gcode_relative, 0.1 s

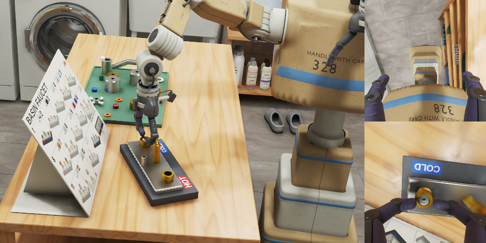R 382 -559 921, 0 0 -100, 82 57 0, 26, tips 0 -22 130, 0 20 131. L 284 -8 1186, 0 0 -100, 0 -100 0, 126, tips 0 75 146, 0 -74 147. Base. Camera 1847 -322 1810, -87 -8 -48, -13 99 8

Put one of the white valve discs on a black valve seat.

T1 G91 G1 X-1.4 Y1.1 Z0.6 A0.0 B0.0 C0.0 S23.8
T1 M100 (thumb) 0.0 3.4 0.0
T1 M100 (index) 0.0 -2.6 0.0
